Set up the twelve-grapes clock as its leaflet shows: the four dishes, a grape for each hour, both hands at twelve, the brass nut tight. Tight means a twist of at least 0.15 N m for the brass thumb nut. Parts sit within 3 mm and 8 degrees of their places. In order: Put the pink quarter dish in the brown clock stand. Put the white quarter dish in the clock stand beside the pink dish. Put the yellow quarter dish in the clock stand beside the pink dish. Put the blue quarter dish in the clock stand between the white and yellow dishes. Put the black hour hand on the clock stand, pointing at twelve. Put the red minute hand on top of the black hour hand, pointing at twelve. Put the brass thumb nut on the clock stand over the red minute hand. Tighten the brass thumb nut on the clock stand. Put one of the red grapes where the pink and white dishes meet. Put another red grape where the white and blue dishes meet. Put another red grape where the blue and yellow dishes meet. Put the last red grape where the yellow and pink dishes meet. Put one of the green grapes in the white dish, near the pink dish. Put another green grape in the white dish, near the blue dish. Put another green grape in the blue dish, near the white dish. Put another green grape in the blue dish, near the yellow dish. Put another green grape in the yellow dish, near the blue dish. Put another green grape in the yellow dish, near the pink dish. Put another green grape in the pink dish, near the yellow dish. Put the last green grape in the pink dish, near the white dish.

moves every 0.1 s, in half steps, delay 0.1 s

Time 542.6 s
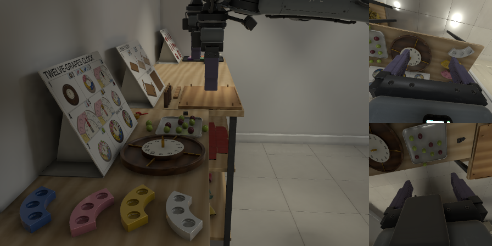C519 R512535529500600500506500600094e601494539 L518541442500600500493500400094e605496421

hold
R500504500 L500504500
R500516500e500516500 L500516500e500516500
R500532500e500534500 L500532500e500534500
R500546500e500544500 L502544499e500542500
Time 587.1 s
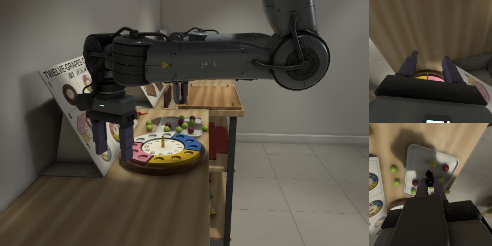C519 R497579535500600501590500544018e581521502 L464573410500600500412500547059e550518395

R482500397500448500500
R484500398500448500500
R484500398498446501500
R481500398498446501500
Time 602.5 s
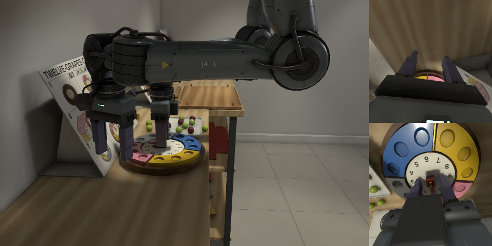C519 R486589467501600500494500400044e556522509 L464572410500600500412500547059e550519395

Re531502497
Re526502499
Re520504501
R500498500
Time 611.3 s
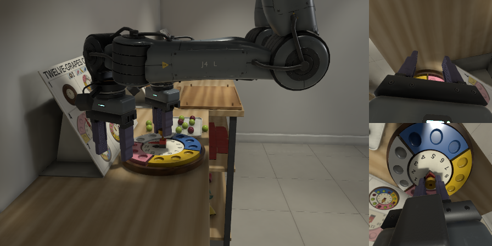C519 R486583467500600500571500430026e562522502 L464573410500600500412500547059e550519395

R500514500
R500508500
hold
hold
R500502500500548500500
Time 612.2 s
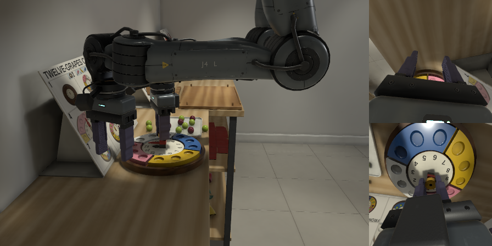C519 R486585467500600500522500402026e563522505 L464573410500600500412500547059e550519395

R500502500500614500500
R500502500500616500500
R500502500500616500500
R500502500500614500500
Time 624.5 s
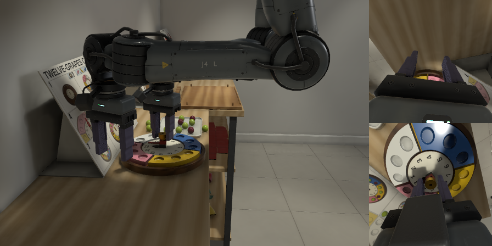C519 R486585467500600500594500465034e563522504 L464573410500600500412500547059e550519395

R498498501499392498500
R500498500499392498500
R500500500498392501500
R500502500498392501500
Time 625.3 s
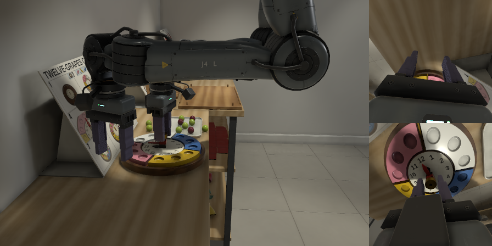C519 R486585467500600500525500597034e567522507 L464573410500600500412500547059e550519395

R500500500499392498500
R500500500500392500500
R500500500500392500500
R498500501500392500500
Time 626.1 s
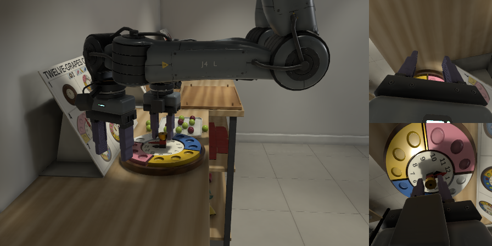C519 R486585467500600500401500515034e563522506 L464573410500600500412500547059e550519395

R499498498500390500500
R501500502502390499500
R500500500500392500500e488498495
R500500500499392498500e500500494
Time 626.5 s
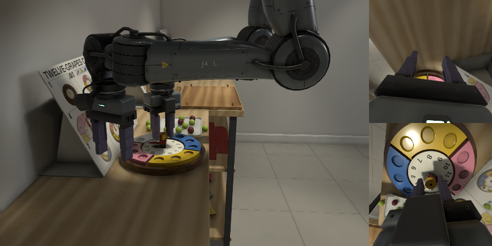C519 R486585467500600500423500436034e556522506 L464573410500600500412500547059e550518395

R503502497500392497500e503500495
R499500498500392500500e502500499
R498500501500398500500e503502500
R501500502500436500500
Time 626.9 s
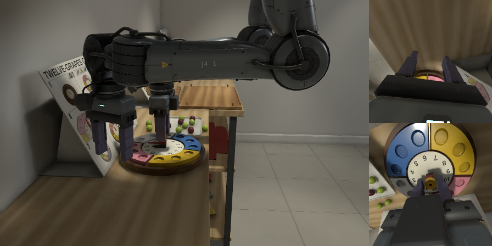C519 R486585467500600500494500400034e556522505 L464573410500600500412500547059e550518395

hold
hold
R498498501500500500500
hold
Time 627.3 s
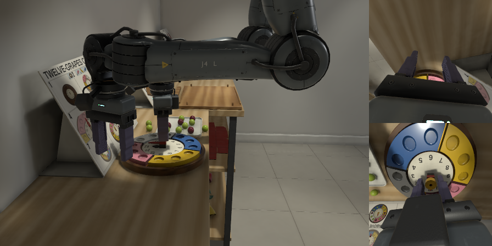C519 R486585467500600500512500401034e556522505 L464573410500600500412500547059e550518395

R499500498
R500502500500500500486
R500500500
hold
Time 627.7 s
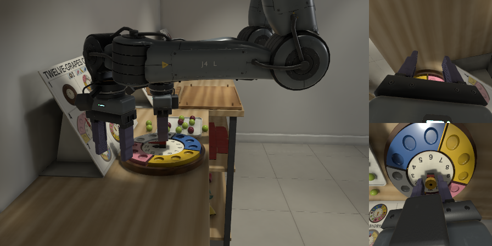C519 R486585467501600500513500401034e556522505 L464573410500600500412500547059e550518395

hold
R500500500500508500500
R500500500500546500500
R500500500500588500494
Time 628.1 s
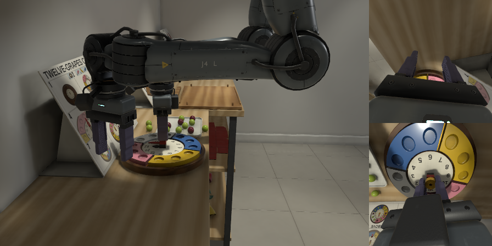C519 R486585467501600500506500400024e556522504 L464573410500600500412500547059e550518395

R500500500500606500500
R500500500500610500500
R500500500500610500500
R500500500500610500500
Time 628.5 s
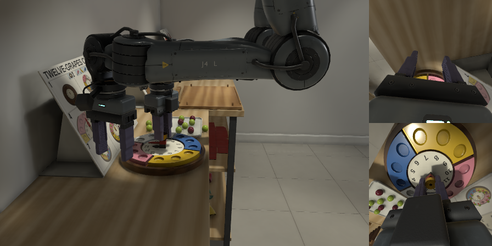C519 R486585467500600500432500426024e562522505 L464573410500600500412500547059e550518395

R500500500500610500500
R500500500500610500500
R500500500500608500500
R500500500502608499500
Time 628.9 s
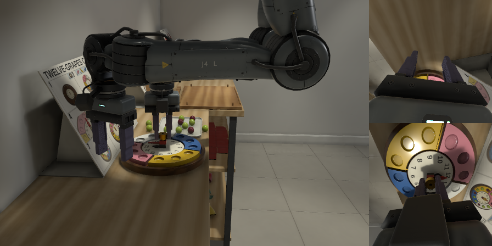C519 R486585467500600500400500502024e566522506 L464573410500600500412500547059e550518395

R500500500502608499500
R500500500500608500500
R500500500500608500500
R500500500500610500500
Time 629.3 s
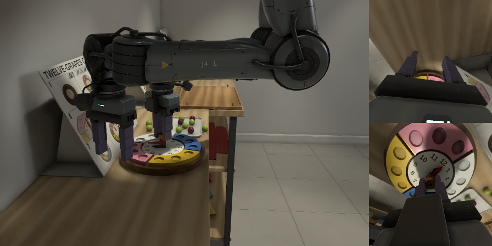C519 R486585467500600500434500575024e567522507 L464573410500600500412500547059e550518395

R500500500500610500500
R500500500500608500500
R500500500500608500500
R500500500500610500500
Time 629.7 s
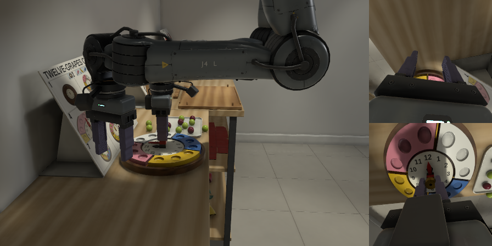C519 R486585467500600500512500599024e567522507 L464573410500600500412500547059e550518395

R500500500500608500500
R500500500500608500500
R500500500500610500500
R500500500500610500500
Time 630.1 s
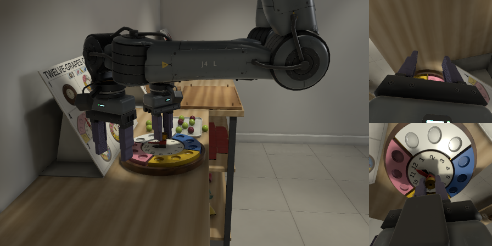C519 R486585467500600500582500558024e564522505 L464573410500600500412500547059e550518395

R500500500500608500500
R500500500500608500500
R500500500500608500500
R500500500500608500500e490498485
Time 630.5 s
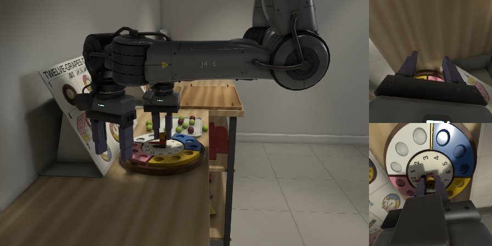C519 R486585467500600500598500478024e560522501 L464572410500600500412500547059e550518395

R500500500500610500500e499500498
R500500500500610500500e501502502
R500500500500608500500e503502503
R500500500500602500500e500500500
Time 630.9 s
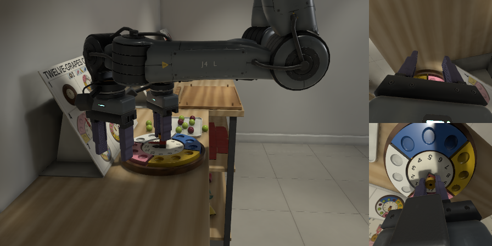C519 R486586467500600500549500413024e559522499 L464573410500600500412500547059e550518395

R500500500500564500500
hold
hold
R500500500500500500514
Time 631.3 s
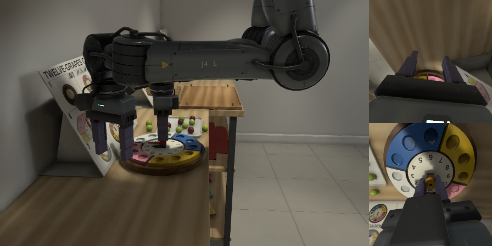C519 R486586467500600500513500401024e559522499 L464573410500600500412500547059e550519395

R500500500500500500510
hold
hold
hold
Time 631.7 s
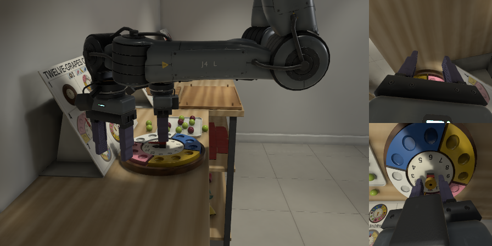C519 R486586467500600500513500401036e559522499 L464573410500600500412500547059e550519395

hold
R500500500500492500500
R500500500500454500500
R500500500500412500500
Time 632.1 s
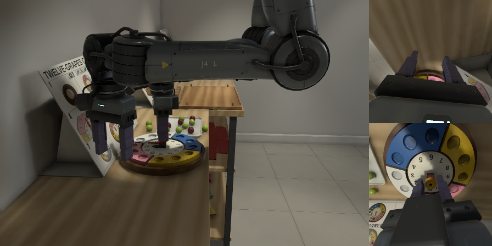C519 R486586467500600500520500402034e559522499 L464573410500600500412500547059e550519395

R501500502500394500500
R501500502500392500500
R500500500500392500500
R500500500497392500500
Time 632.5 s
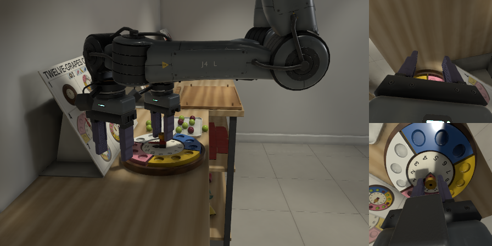C519 R486586467500600501584500446034e562522504 L464573410500600500412500547059e550519395

R500500500497392500500
R500500500500392500500
R500500500500390500500
R500500500500390500500
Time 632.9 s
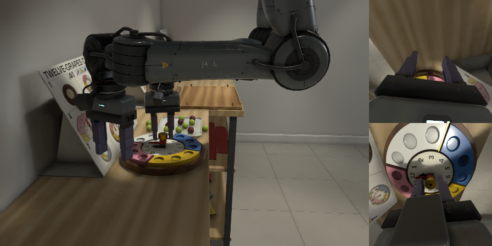C519 R486586467500600501597500526034e565522506 L464573410500600500412500547059e550519395

R500500500499392498500
R500500500499392498500
R499500498498392501500
R500500500498392501500
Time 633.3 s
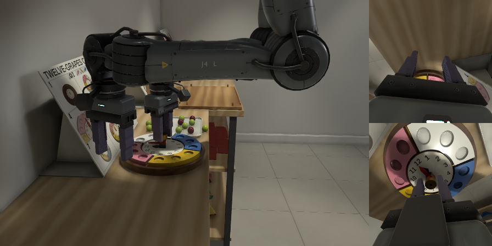C519 R486586467500600500545500589034e567522507 L464573410500600500412500547059e550519395

R501500502500392500500
R500500500500392500500
R500500500500392500500
R500500500499392498500
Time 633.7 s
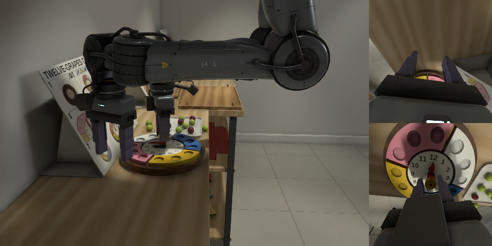C519 R486586467500600500464500593034e567522507 L464573410500600500412500547059e550519395

R500500500499390498500
R499500498500390500500
R500500500500392500500
R500500500500392500500e471498494
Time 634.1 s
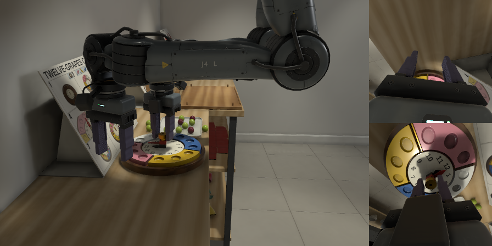C519 R486586467500600500406500535034e564522506 L464573410500600500412500547059e550519395

R500500500500392500500
R497498500500392500500
R500500500500392500500
R500500500500392500500e486498499
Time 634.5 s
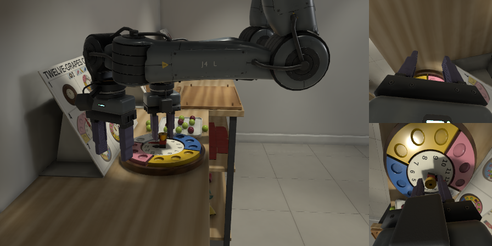C519 R486585467500600500411500454034e558522506 L464573410500600500412500547059e550519395

R500500500502390499500e500500494
R503502497502390499500e503500495
R502500499500392500500e502500499
R498500501500398500500e503500500
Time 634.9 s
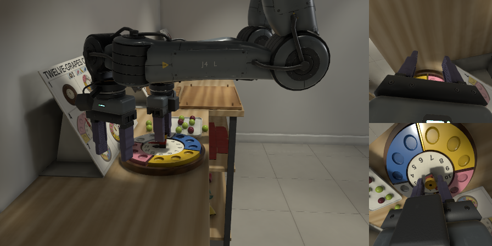C519 R486586467500600500474500403034e556522505 L464573410500600500412500547059e550519395

R500500500500436500500
hold
hold
hold
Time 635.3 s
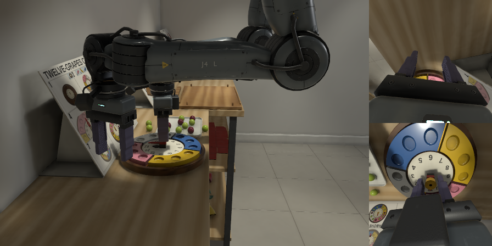C519 R486586467500600500512500401034e556522505 L464573410500600500412500547059e550519395

R498500501500500500486
hold
hold
hold
hold
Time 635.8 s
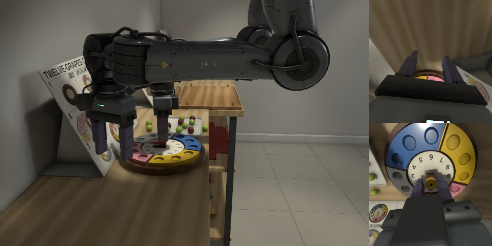C519 R486586467500600500512500401033e556522505 L464573410500600500412500547059e550519395

hold
hold
hold
R500500500500524500494
R500500500500568500500
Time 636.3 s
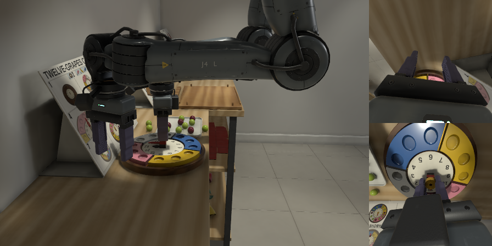C519 R486586467500600500510500401024e556522505 L464573410500600500412500547059e550519395

R500500500500598500500
R500500500500608500500
R500500500500610500500
R500500500500610500500
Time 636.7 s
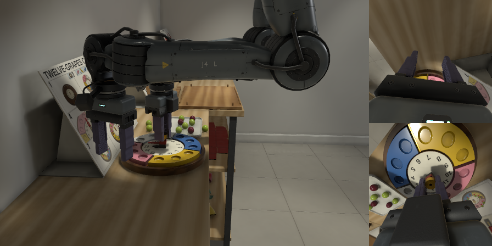C519 R486586467500600500441500419024e561522506 L464573410500600500412500547059e550519395

R500500500500608500500
R500500500500606500500
R500500500500606500500
R500500500500608500500
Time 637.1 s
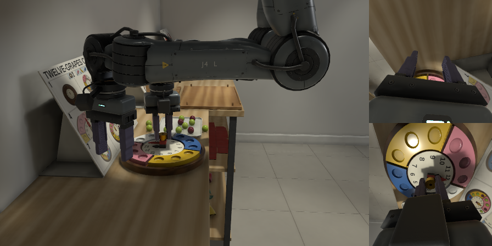C519 R486586467500600500401500488024e565522506 L464573410500600500412500547059e550519395

R500500500500608500500
R500500500500608500500
R500500500500606500500
R500500500500606500500
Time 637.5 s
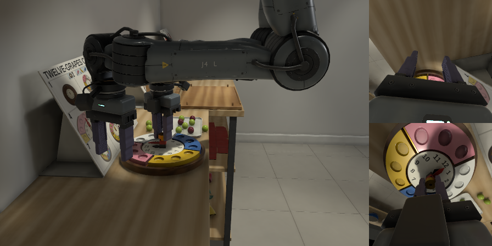C519 R486586467500600500424500565024e567522507 L464573410500600500412500547059e550519395

R500500500500608500500
R500500500500608500500
R500500500500606500500
R500500500500606500500
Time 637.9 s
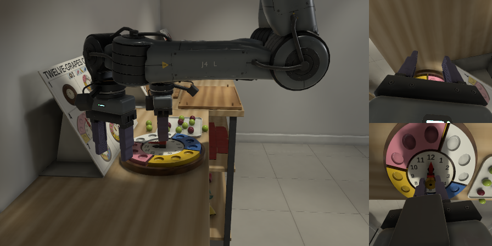C519 R486586467500600500497500600024e567522506 L464573410500600500412500547059e550519395

R500500500500608500500
R500500500500608500500
R500500500500608500500
R500500500500606500500
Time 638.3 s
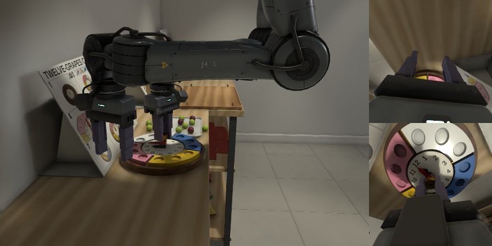C519 R486586467500600500571500570024e565522505 L464573410500600500412500547059e550519395

R498500501500606500500
R498500501500608500500e476496476
R500500500500608500500
R500500500500608500500e486498480
